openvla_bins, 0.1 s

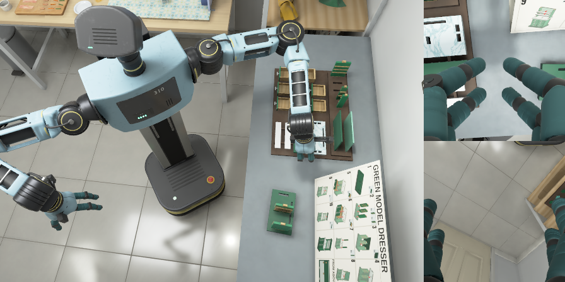R -416 219 952, 7 41 91, 89 -44 13, 112, tips 19 -66 131, 19 66 131, -19 66 131, -19 -66 131. L 356 44 1147, 34 44 83, -21 90 -39, 17, tips 19 16 131, 19 -17 131, -19 -17 131, -19 16 131. Base. Camera 1261, -7 -41 -91

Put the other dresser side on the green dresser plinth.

128 128 128 128 128 128 255 128 128 128 128 128 128 128 128 128 128 128 128 136 113 134 128 127 126 38 128 128 128 128 128 128 128 128 128 128 128 128 128 128 128
